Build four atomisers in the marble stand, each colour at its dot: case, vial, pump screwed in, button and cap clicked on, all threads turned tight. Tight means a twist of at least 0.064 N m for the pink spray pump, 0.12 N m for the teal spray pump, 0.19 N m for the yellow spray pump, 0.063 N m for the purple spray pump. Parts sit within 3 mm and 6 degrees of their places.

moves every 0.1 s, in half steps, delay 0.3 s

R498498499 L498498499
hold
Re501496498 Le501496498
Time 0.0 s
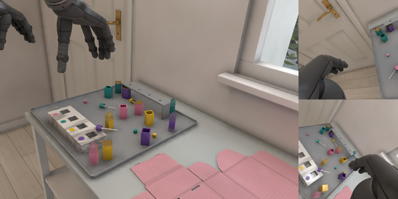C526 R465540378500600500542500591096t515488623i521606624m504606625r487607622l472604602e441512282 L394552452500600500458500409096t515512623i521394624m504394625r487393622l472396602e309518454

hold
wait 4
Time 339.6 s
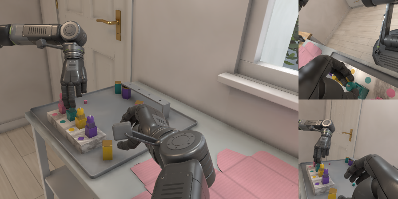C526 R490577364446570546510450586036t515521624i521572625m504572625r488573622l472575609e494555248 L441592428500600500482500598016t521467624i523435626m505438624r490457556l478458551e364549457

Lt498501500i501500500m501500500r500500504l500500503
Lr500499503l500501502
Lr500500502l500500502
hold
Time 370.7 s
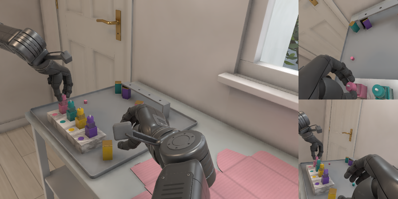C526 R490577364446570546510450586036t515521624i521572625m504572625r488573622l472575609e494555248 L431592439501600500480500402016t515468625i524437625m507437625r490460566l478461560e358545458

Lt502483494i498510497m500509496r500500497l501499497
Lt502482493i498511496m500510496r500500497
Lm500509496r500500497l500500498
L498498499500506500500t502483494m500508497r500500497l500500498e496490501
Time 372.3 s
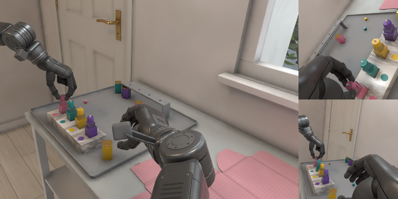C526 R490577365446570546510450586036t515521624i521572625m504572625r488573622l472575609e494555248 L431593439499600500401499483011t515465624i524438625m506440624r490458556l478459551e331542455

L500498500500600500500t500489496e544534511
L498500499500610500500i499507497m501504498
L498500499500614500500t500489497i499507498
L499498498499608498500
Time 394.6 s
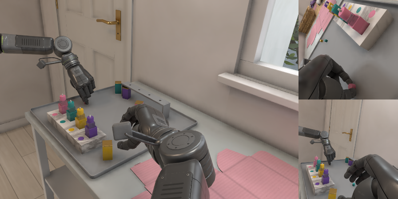C526 R490577365446570546510450586036t515521624i521572625m504572625r488573622l472575609e494555248 L441611471521597515442500581000t515463625i515440626m506456567r490460559l479460554e349555457

L478434431500458500500t501494498r500500501
L480442431500458500500
L480446431498458501500
L479448427498458499500
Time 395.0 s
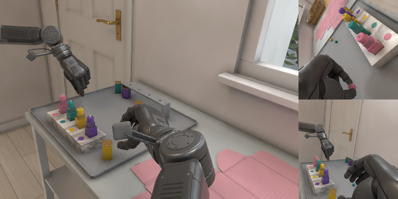C526 R490577364446570546510450586036t515521624i521572625m504572625r488573622l472575609e494555248 L438598462518596519427500569001t515464625i515440626m506456567r490459559l478459554e341549457

L476450424498458499500t500492498i501508498
L477460428498464501500r500499500e480474495
L480478439498470501500t500491497i501509497m500500499r500499499l501500499
L487494460498482501500
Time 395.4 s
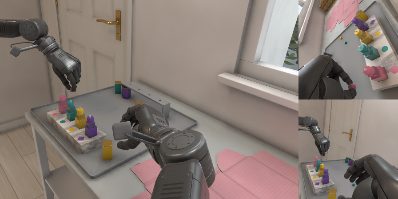C526 R490577365446570546510450586036t515521624i521572625m504572625r488573622l472575609e494555248 L434588449512596523411500546001t515464625i515440626m506456567r490459560l478459554e332543455

L492500479498490501500
Lm500500499
L498498499500500500500t501494498i501507498
Lm500500501l500500501
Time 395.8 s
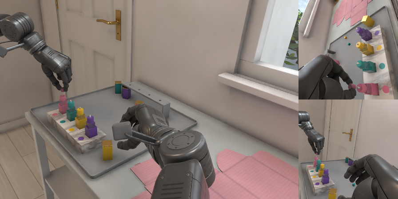C526 R490577364446570547510450586036t515521624i521572625m504572625r488573622l472575609e494555248 L431585439508597524405500531000t515463625i515440626m506456567r490458559l479459553e329540455

L498500501i501506498r500500501
L498504501
L499508502501500502500
L498510501
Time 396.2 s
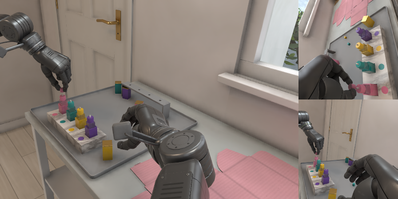C526 R490577365446570546510450586036t515521624i521572625m504572625r488573622l472575609e494555248 L431585438508597524405500530001t515464625i516440626m506456566r490458559l479459553e329540455

L498508501
L498506499
L498506501
L498506499
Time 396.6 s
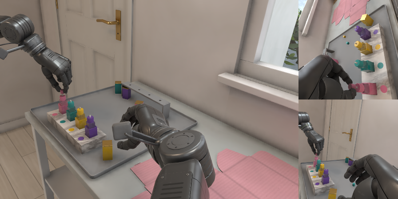C526 R490577365446570546510450586036t515521624i521572625m504572625r488573622l472575609e494555248 L431586439507597525405499530001t515464625i516440626m506456567r490458560l479459554e330540455

L498506501
hold
hold
hold
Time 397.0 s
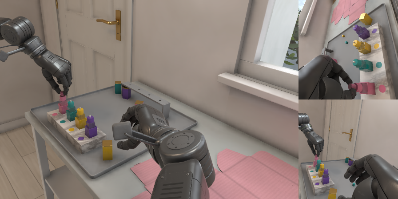C526 R490577365446570546510450586036t515521624i521572625m504572625r488573622l472575609e494555248 L431588439507597525405499530001t515464625i516440626m506456567r490458560l479459554e329541455

Lt500497499i500503499
Lt500501500i500501500
Li500499500
Lt500501500i500498500
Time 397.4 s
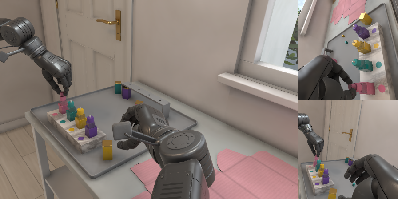C526 R490577364446570546510450586036t515521624i521572625m504572625r488573622l472575609e494555248 L431588439507597525405499530001t515464625i516440626m506456567r490458560l479459554e329541455

Lt500502500i500497500
Lt500503500i499497500
Lt500505500i499496500m500500502r500500502l500500502
Li500498500r500502503
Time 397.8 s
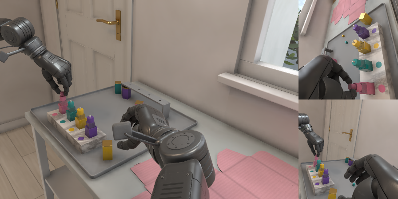C526 R490577365446570546510450586036t515521624i521572625m504572625r488573622l472575609e494555248 L431588439507597525405499530004t515466625i516438626m506456567r490458560l479459554e329541455

Lm500500502r500501504
Lm500500502r500501503l500500502
Lm500500502
Lm500500502r500500502
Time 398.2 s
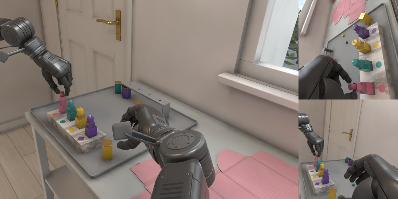C526 R490577365446570546510450586036t515521624i521572625m504572625r488573622l472575609e494555248 L431588439507597525405499530010t515470625i515435626m506456569r490459562l478459556e329541455

L501488498t500501500m500500502l500501501
L505470497m500500502
L528464490500498500500t500501500m500500502
L563478479500496500500l501500501
L591498470500494500500e608490519
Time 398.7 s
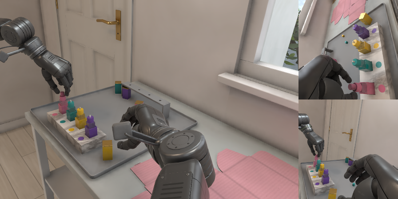C526 R490577365446570546510450586036t515521624i521572625m504572625r488573622l472575609e494555248 L431588439507597525405499530010t515471625i515435626m506456572r490460566l478460558e329541455

L604510464500494500500l500500501e620492514
L606516464502494499500e621498505
L604520464501494498500e619504496
L602524465501494498500
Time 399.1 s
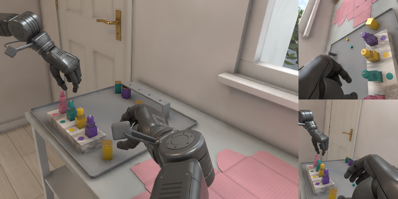C526 R490577364446570546510450586036t515521624i521572625m504572625r488573622l472575609e494555248 L441584435506597524404499528011t515472625i515435626m507456574r490460566l479460559e342539457

L603528467499494498500
L601530467499494498500
L601532467501494498500
L597534468501494498500e601518461
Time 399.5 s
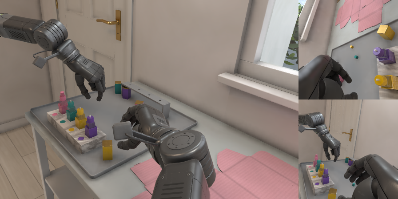C526 R490577364446570546510450586036t515521624i521572625m504572625r488573622l472575609e494555248 L462588429505597525403499524011t515472625i515435626m506456574r490460566l478460559e365539457

L592536472501494498500e591518460
L573534479e571520463
L552534486499496498500e552522470
L530522494
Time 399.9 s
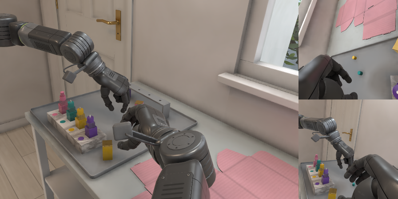C526 R490577364446570546510450586036t515521624i521572625m504572625r488573622l472575609e494555248 L482594422504597525402499520011t515472625i515435626m506456574r490460566l478460559e386543451

L512514497
hold
hold
hold
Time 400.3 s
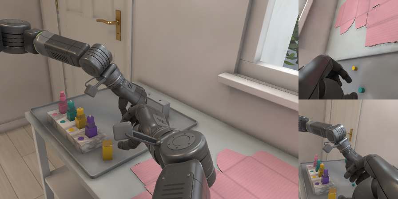C526 R490577364446570547510450586036t515521624i521572625m504572625r488573622l472575609e494555248 L493601419504597525401500517011t515472625i515435626m506456574r490460566l478460559e397546445

hold
hold
L497496503
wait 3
L497518505
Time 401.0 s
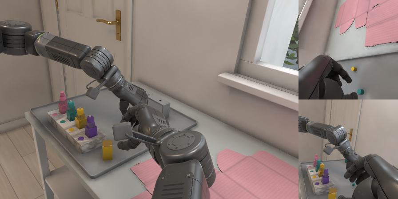C526 R490577364446570547510450586036t515521624i521572625m504572625r488573622l472575609e494555248 L494601419504597525402500517011t515472625i515435626m506456574r490460566l478460559e397546445

L499536511
L499548513
L499538511
L500530508
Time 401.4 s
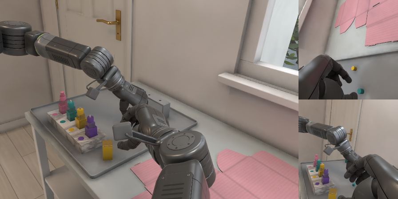C526 R490577364446570547510450586036t515521624i521572625m504572625r488573622l472575609e494555248 L494602419505597525402500517011t515472625i515435626m506456574r490460566l478460559e397547445

L498522507
L499512502
hold
L498500501
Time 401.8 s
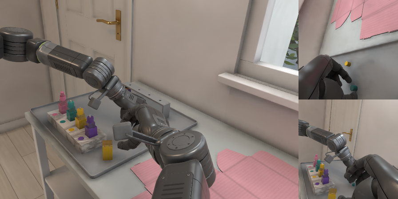C526 R490577364446570547510450586036t515521624i521572625m504572625r488573622l472575609e494555248 L494611422504597525402500517011t515472625i515435626m506456574r490460566l478460559e396552444

Lt500496500i500504500
Lt500494500i500506500
Lt500494500i500507500
Lt500495500i501509499
Lt500495500i501509499
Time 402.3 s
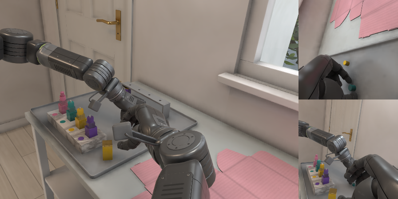C526 R490577364446570547510450586036t515521624i521572625m504572625r488573622l472575609e494555248 L494612422505597525402500517011t515472625i515435626m506456574r490460566l478460559e396553444

Lt500499500i501507499
Lt501494498i502509497m500501499r500500499l501500499
Lt501492497i502510496m500500497r500500497l501500497
Lt501489497i502510497
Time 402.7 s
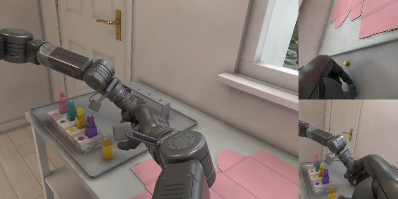C526 R490577364446570547510450586036t515521624i521572625m504572625r488573622l472575609e494555248 L495612422505597525402500517002t515465625i515440627m506456574r490460566l478460559e397553444

Lt500491497m500500497r500500497l500500498
Lt501491498m500500497r500500497l500500498
Lm500500497l500500498
Li501511497m500500497r499500497l500499498
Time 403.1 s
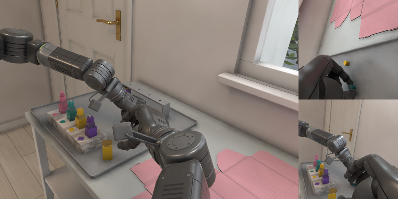C526 R490577364446570547510450586036t515521624i521572625m504572625r488573622l472575609e494555248 L494612422505597525402500517001t515465625i516442626m507456571r491460563l479460557e396553444

hold
L494490502
L488470503t502491497i501510497m500500498r500499499l500500499
L468448504500502500500t502492497i501509497m500500499
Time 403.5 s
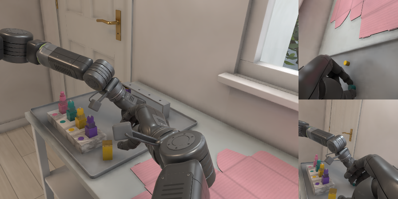C526 R490577364446570547510450586036t515521624i521572625m504572625r488573622l472575609e494555248 L494612422505597525402500517001t514465625i516442627m507456568r490460560l479460555e396553444

L439436506500504500500t502493498i501507498r500499500e450460532
L415436508500506500500m500500502r500499501l501500501e428458540
L401438510500506500500e416460541
L397442509500508500500r500500501
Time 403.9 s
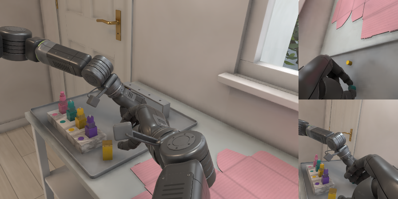C526 R490577364446570546510450586036t515521624i521572625m504572625r488573622l472575609e494555248 L492607422505597525402500518001t515465625i516443627m507456566r490459559l478459553e394550446

L393448512500508500500
L393450512499508502500t502491498i501508498
L391452512499508502500i501509497m500500499r500500499
L393456510499508502500r500499499l500500499
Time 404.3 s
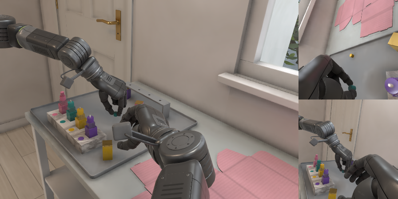C526 R490577364446570546510450586036t515521624i521572625m504572625r488573622l472575609e494555248 L475596424506596526402501522001t515465625i516442627m507456567r490458560l479459554e379543454

L397464511500506500500r500499498
L411476509500506500500m500500499e411486499
L432490508
L455500503
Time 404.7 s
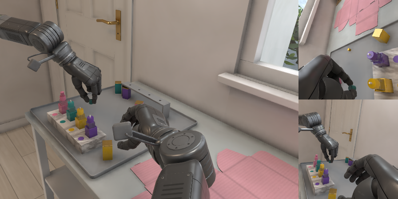C526 R490577364446570547510450586036t515521624i521572625m504572625r488573622l472575609e494555248 L458588426507597525404500526001t515465625i516442627m507456567r490459560l479459554e359539458

Lt501492498i501507498
Lt501493498m500500501r500500501l500500501
hold
Lr500501502
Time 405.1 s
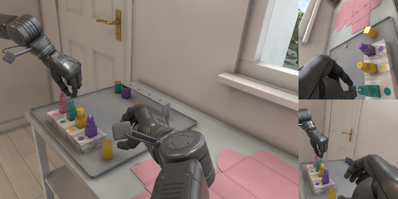C526 R490577364446570547510450586036t515521624i521572625m504572625r488573622l472575609e494555248 L442584428508596525404501529001t515465625i516443626m507456566r490458558l478459553e344538457

L498498499498500501500
L498500499496500499500
L498504501493500498500
L498506501493500498500
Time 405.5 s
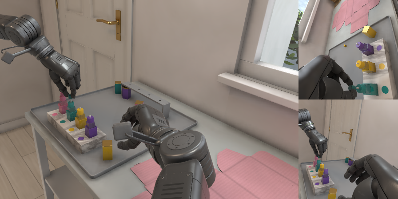C526 R490577364446570546510450586036t515521624i521572625m504572625r488573622l472575609e494555248 L441585428508597525404500529001t515466625i516442627m507456567r490459560l478459554e344538457

L498506501
L498506499
L498508499
L498508499
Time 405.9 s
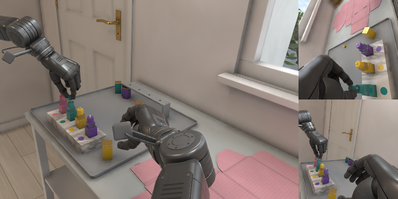C526 R490577365446570546510450586036t515521624i521572625m504572625r488573622l472575609e494555248 L441586427509597521404502529001t515466625i516442627m507456567r490459560l478459554e343539457

L498506499
hold
L498500499
hold
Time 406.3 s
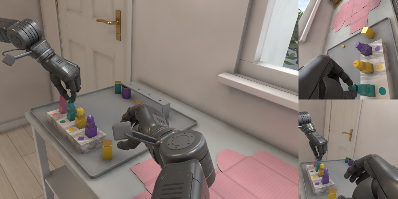C526 R490577364446570546510450586036t515521624i521572625m504572625r488573622l472575609e494555248 L441588427509597521404502529001t515466625i516442627m507456567r490459560l478459554e343540457

hold
hold
hold
L498500499
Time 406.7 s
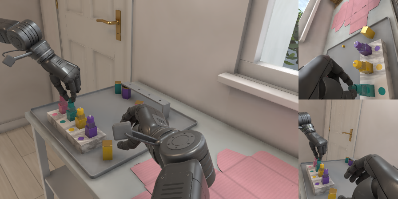C526 R490577364446570546510450586036t515521624i521572625m504572625r488573622l472575609e494555248 L441588427509597521404502529001t515466625i516442627m507456567r490459560l478459554e343540457

hold
hold
hold
Lt501496499i501503499
Lt501500500i500501500
